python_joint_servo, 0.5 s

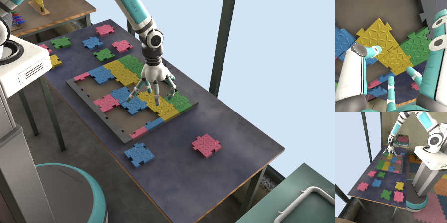R joints 45 42 109 -16 25 80, 429 -391 64, -5 -14 -99, -35 -92 15, 82, tips 0 -49 147, 112 -36 129, 29 39 147, -29 39 147, -112 -36 130. Torso joints 732. Base. Camera -422 -890 938, 63 33 -70, 49 -87 3
arm.servo_j([0.793, 0.733, 1.895, -0.274, 0.441, 1.389])
arm.gripper.move(0.082)
arm.move_thumb(0.000, -0.049, 0.147)
arm.move_index(0.112, -0.036, 0.129)
arm.move_middle(0.029, 0.039, 0.147)
arm.move_ring(-0.029, 0.039, 0.147)
arm.move_little(-0.112, -0.036, 0.130)
torso.move(0.732)
base.move(0.000, 0.000, 0.000)

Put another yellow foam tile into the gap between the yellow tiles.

arm.servo_j([0.661, 0.639, 2.094, -0.351, 0.347, 1.374])
arm.gripper.move(0.098)
arm.move_thumb(0.000, -0.057, 0.147)
arm.move_middle(0.034, 0.046, 0.147)
arm.move_ring(-0.034, 0.046, 0.147)
arm.move_little(-0.114, -0.037, 0.128)
